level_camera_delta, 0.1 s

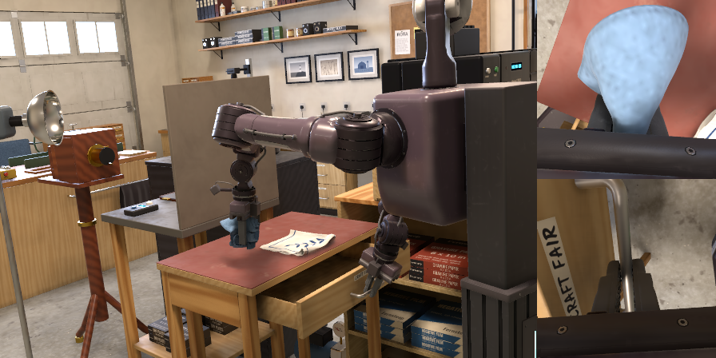R 246 662 1550, -30 92 27, 69 40 -60, 11. L -110 478 1566, -8 100 3, 32 0 95, 18. Base. Camera 1372, -2 19 98, 100 8 0

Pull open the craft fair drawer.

R542501461492500492489 L521484488498476494496 B500500500
